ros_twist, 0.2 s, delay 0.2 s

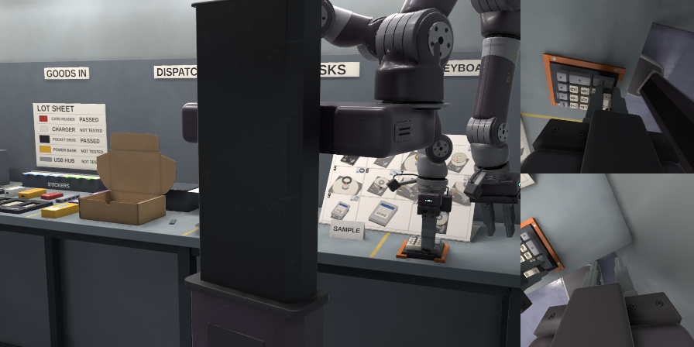R 339 -287 948, 30 -10 -95, -3 -100 9, 28. L 355 -128 889, -1 1 -100, -97 -25 1, 17. Base. Camera -880 -560 1245, 79 59 -15, 60 -80 0

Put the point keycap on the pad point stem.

right_twist: {linear: {x: 0.000, y: 0.000, z: 0.000}, angular: {x: 0.00, y: 0.00, z: 0.00}}
right_gripper: {position: 0.028}
left_twist: {linear: {x: -0.001, y: 0.003, z: -0.003}, angular: {x: 0.00, y: 0.00, z: 0.00}}
left_gripper: {position: 0.032}
cmd_vel: {linear: {x: 0.000, y: 0.000}, angular: {z: 0.00}}
